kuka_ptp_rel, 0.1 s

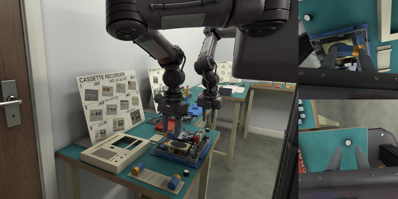R joints 96 43 -140 133 -61 -27 84, 250 -237 851, -1 -18 -98, -100 1 0, 30. L joints 85 30 -111 120 -71 -16 71, 323 88 883, 0 1 -100, 95 -30 0, 47. Torso joints 788. Base. Camera 63 758 1183, 46 -86 -24, -88 -48 3

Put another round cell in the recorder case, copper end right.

L: PTP_REL {A1 0.45, A2 -3.61, A3 0.07, A4 -2.48, A5 0.19, A6 1.32, A7 -9.28}
L: GRIP(37.2)
